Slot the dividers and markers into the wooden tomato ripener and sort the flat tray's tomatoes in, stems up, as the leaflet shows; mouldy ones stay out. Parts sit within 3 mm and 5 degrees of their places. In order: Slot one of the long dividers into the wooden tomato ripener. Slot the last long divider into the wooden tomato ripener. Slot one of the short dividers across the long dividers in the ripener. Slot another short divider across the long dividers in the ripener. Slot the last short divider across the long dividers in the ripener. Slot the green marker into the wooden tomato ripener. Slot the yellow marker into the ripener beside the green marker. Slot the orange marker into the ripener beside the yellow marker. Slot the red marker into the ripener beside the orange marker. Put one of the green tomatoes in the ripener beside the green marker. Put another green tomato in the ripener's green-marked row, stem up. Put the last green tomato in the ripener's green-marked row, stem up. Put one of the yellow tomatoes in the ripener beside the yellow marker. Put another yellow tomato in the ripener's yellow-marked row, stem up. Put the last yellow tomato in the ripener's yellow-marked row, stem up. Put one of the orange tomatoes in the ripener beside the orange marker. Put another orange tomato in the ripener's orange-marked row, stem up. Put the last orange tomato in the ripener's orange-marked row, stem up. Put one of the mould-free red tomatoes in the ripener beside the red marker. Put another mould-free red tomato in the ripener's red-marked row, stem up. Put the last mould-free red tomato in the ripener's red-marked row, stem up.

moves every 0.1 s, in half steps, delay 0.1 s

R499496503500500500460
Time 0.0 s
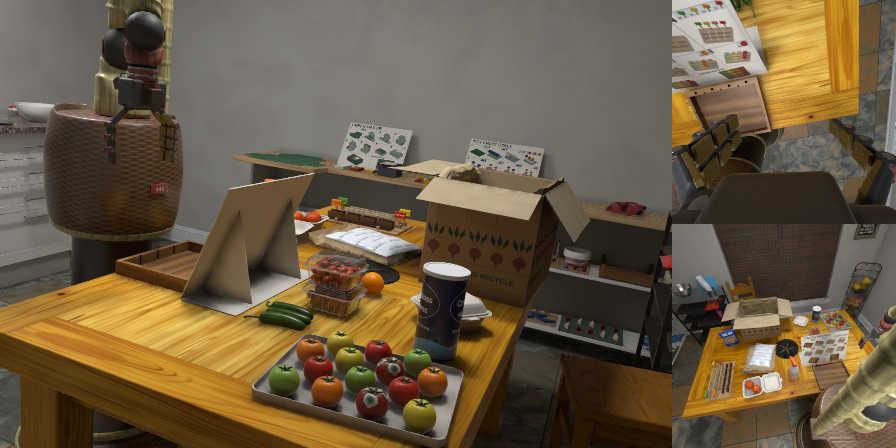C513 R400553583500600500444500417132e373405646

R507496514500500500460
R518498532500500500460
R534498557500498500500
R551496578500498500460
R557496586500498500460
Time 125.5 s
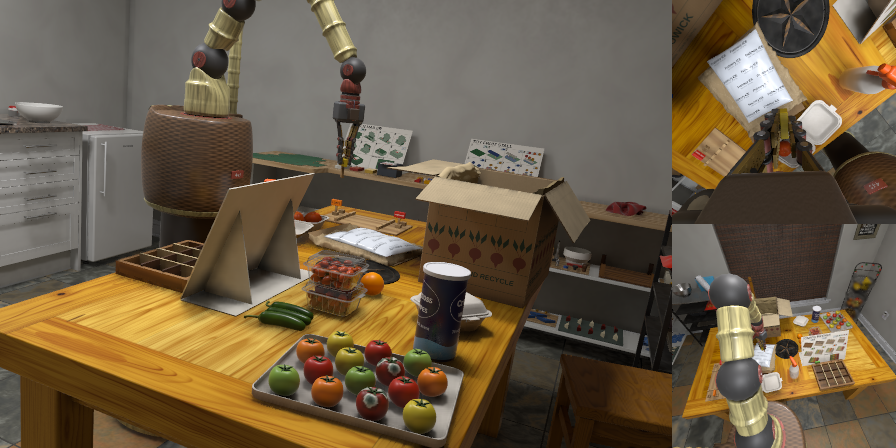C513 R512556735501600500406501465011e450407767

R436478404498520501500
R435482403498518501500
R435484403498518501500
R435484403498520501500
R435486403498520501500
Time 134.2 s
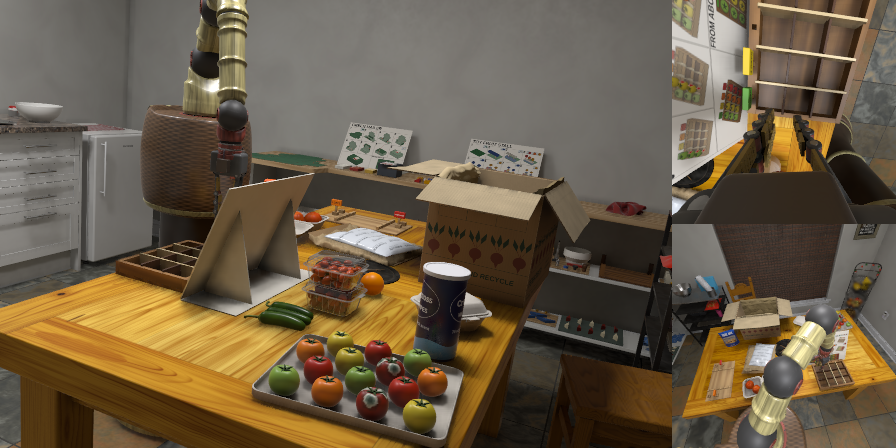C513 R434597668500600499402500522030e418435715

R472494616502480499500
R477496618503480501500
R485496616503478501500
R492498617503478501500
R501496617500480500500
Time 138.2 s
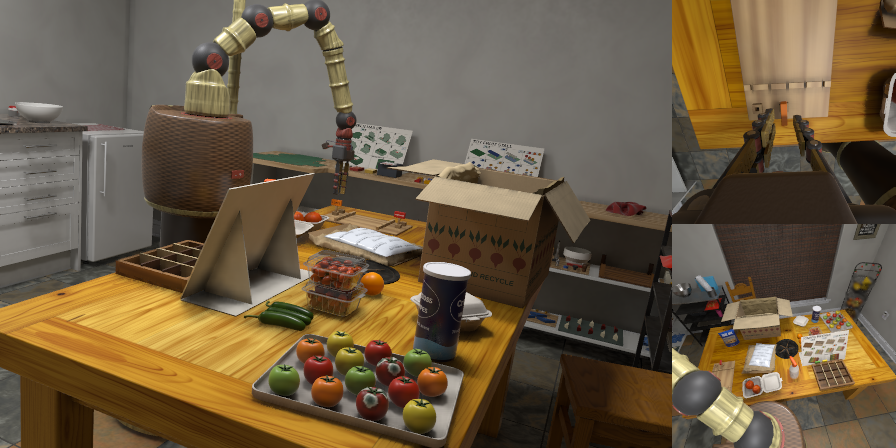C513 R517602859500600499457499410030e474438840

hold
hold
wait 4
R496496497
hold
hold
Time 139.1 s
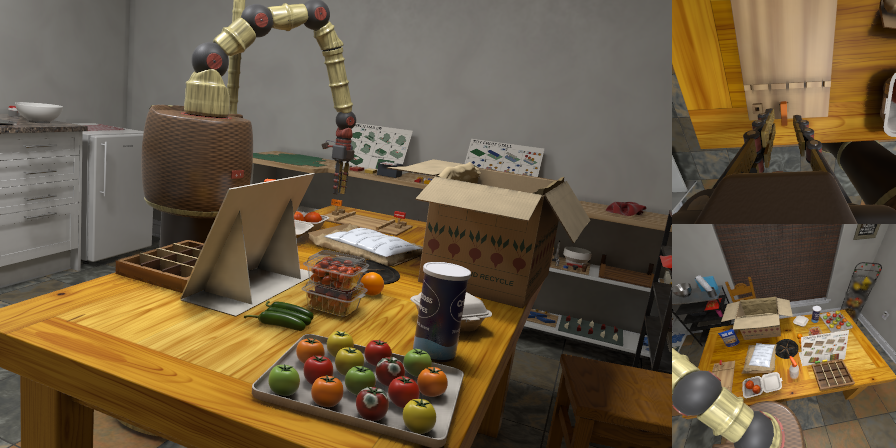C513 R517602859500600499457500410030e475438840

hold
R497510499
R497526499
R496538497503500501500
R499538498
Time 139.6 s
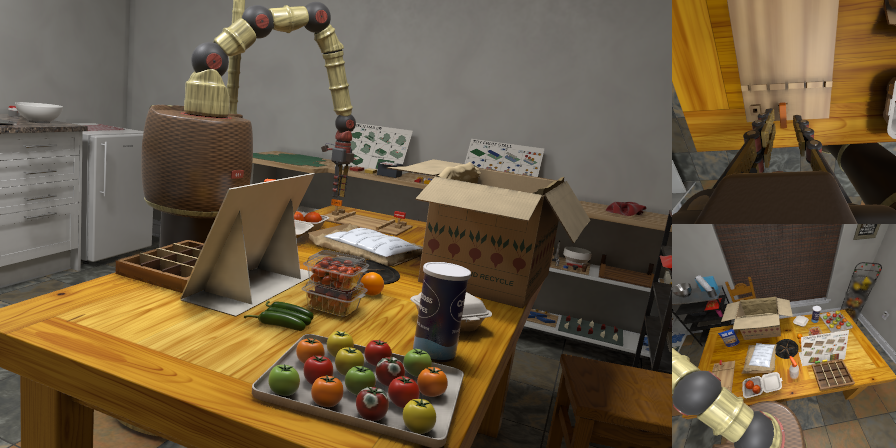C513 R517607859500600500457500410030e477442841

R496532497
R496520500
R496508500
hold
hold
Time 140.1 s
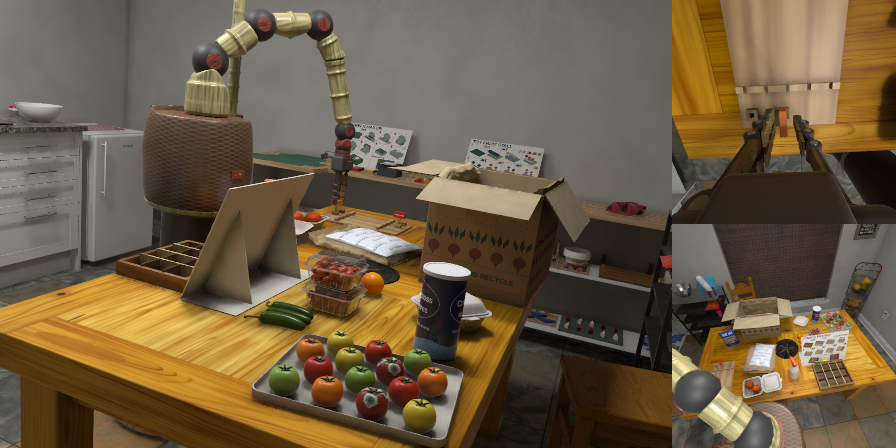C513 R517613859500600500457500410030e479447841

R497496499500500500470
hold
hold
hold
hold
hold
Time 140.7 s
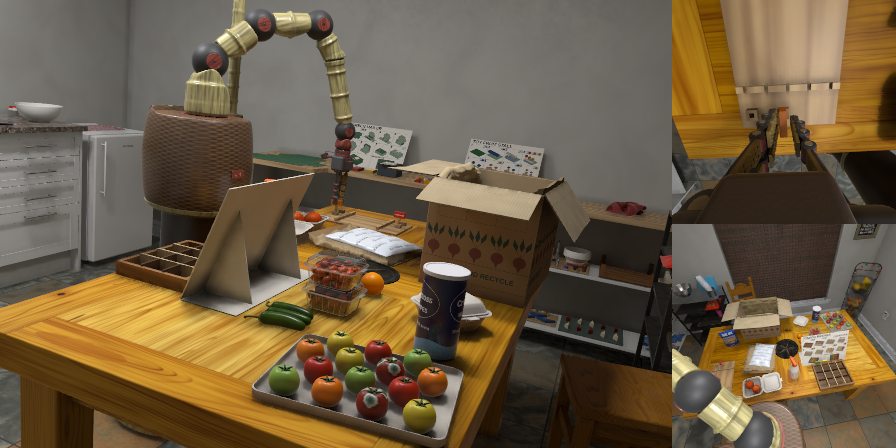C513 R517613859500600500457500410012e479447841

hold
hold
hold
hold
R497476499
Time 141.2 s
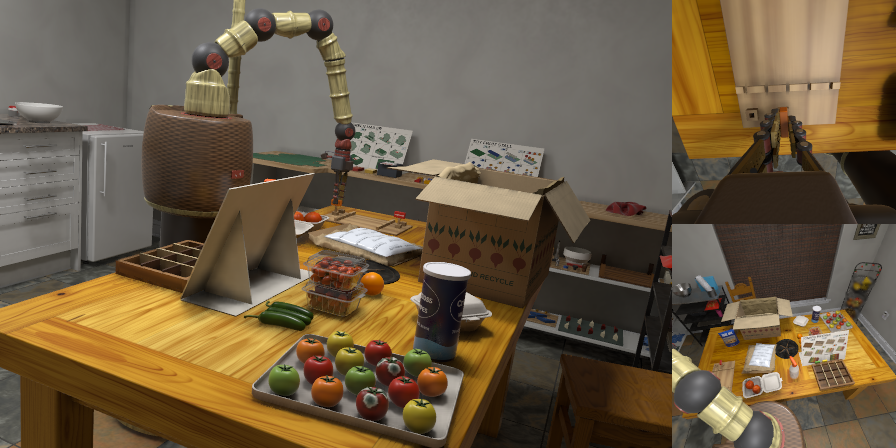C513 R517613859500600501457500410011e479447841

R497452499
R498422501
R494408496
R488404484
R478418464498504501500
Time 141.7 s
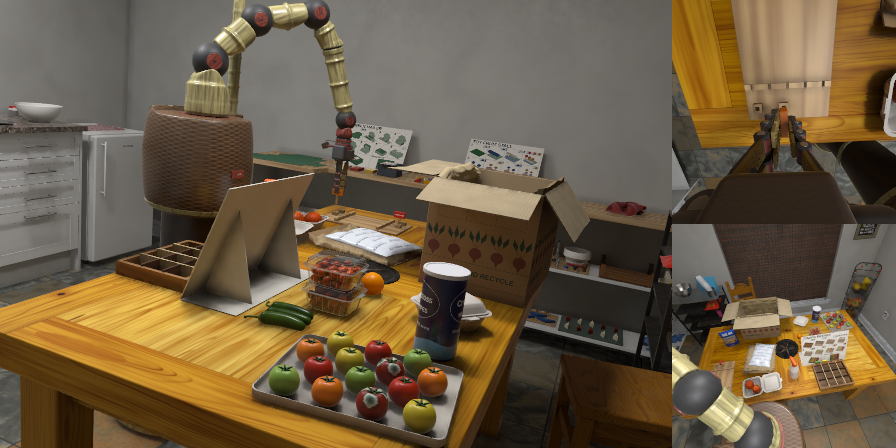C513 R516597858500600501457501410011e471431837

R462446436498512501500
R449474414498518501500
R441490402500520500500
R438496399500520500500
R436496400498520501500
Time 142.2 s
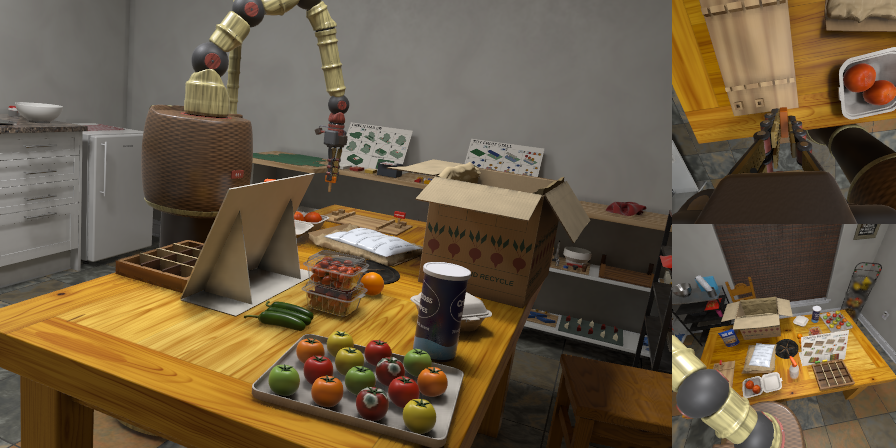C513 R505587839501600501446501416011e466420824

R437496402498520501500
R439498401498520501500
R439498401498520501500
R439498401498520501500
R439496401498520501500
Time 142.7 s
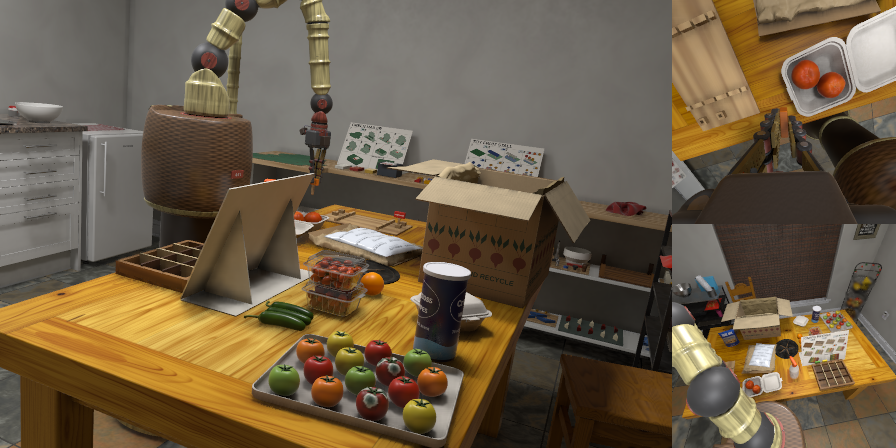C513 R489587812500600501432501427011e463416807

R438496399498520501500
R439496401498520501500
R439498401498520501500
R439498401498520501500
R439498401498520501500
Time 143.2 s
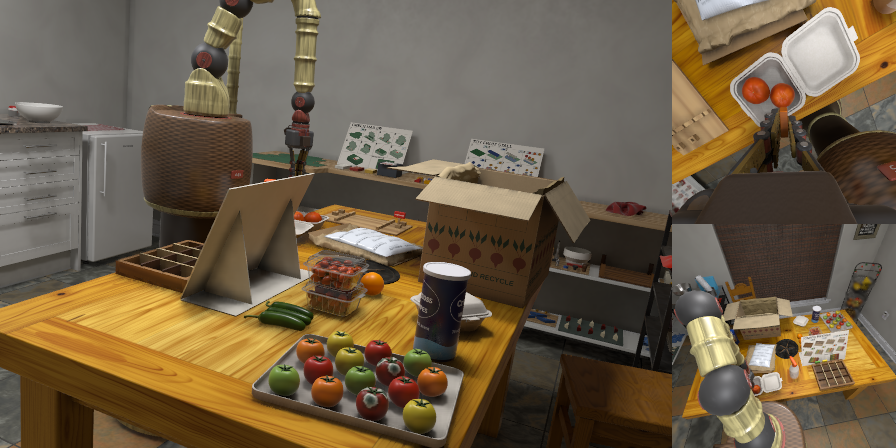C513 R473587785500600500419500441011e458414785

R440496400500520500500
R442494399500520500500
R442494399500520500500
R446494397498520501500
R446492397499520503500
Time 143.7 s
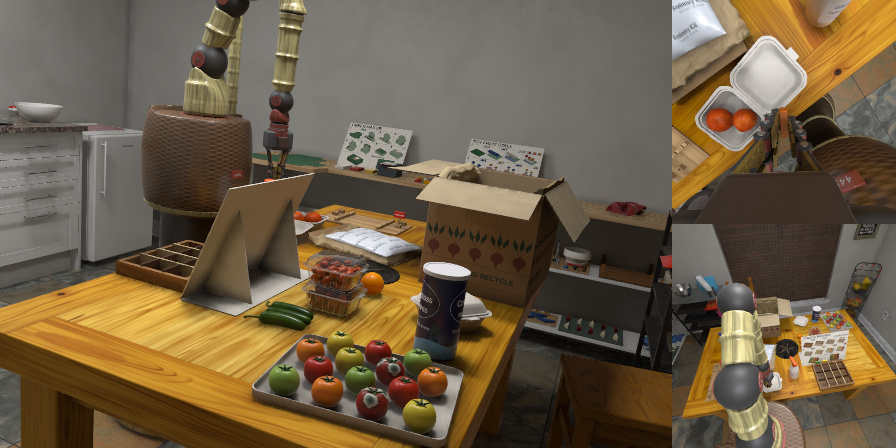C513 R457588759501600500410501457011e447415761

R446492397498520501500
R447492395498520501500
R449494394500520500500
R449492391500520500500e435504440
R449494394500520500500
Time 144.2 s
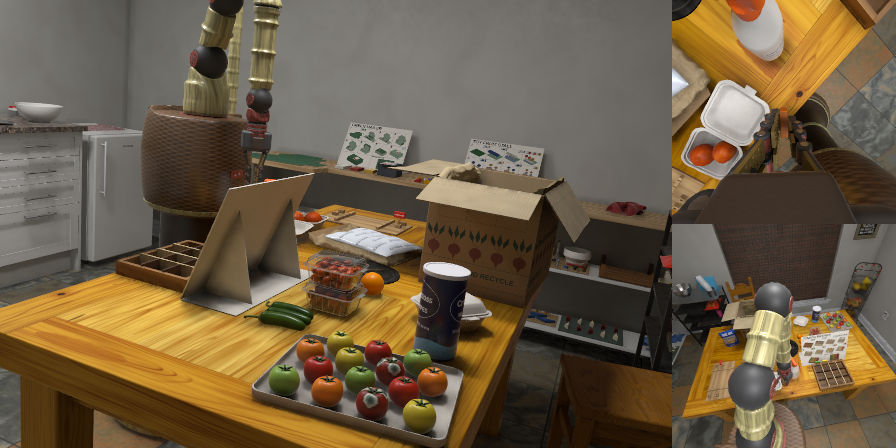C513 R441588733500600500403500474011e432415740

R450492393498520501500
R451494395498520501500
R459496389498520501500
R471498385498520501500
R482498384498520501500
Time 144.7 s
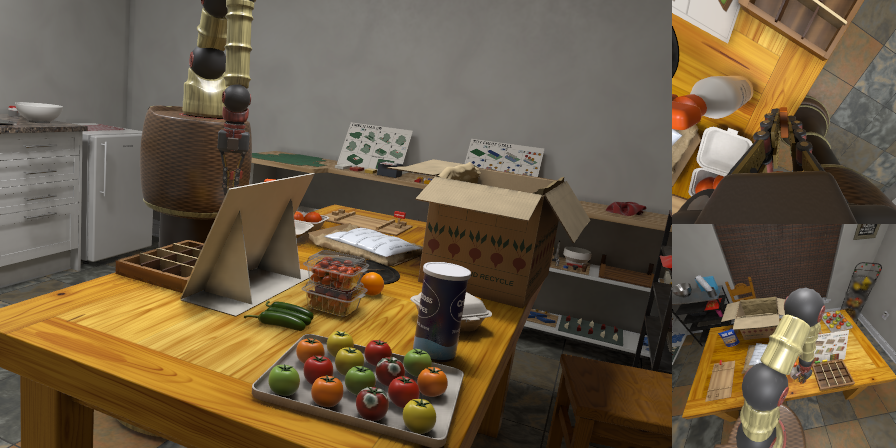C513 R429587704501600500400501493011e417418729

R492498384498520501500
R501496384496520502500
R507496386496520502500
R511496386498520501500
R514498387498522501500
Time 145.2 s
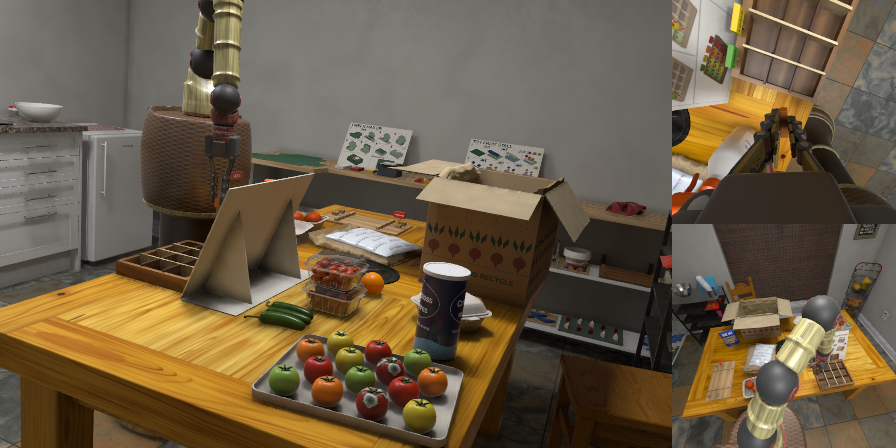C513 R428587673500600500401500511011e414426718

R518498387497520499500
R521496388497520499500
R522496389497520499500
R522496389498520501500
R521500392497520499500
